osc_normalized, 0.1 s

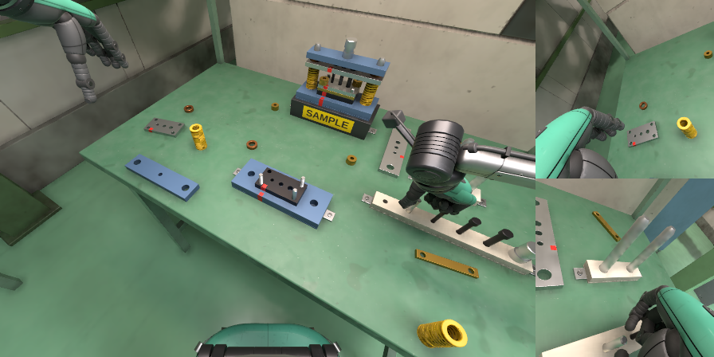R 387 -315 57, 1 -1 -100, 24 -97 1, 12, tips 17 28 107, 18 66 108, 7 44 74, -10 40 66, -21 39 60. L 518 282 262, -1 0 -100, -100 0 1, 96, tips 15 12 123, 21 -106 124, 4 -106 125, -13 -107 122, -28 -104 102. Base. Head 0 44. Camera 139 0 459, 62 0 -79, 0 -100 0

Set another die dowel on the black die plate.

[0.001, 0.000, -0.008, 0.000, 0.000, 0.000, 0.74, 0.000, 0.000, 0.000, 0.000, 0.000, 0.000, 0.000, 0.000, 0.000, 0.000, 0.000, 0.000, 0.000, 0.000, 0.000, 0.000, 0.000, 0.000, 0.000, 0.000, 0.000, -1.00, 0.000, 0.000, 0.000, 0.000, 0.000, 0.000, 0.000, 0.000, 0.000, 0.000, 0.000, 0.000, 0.000, 0.000, 0.000, 0.000, 0.000, 0.000, 0.000, 0.000]
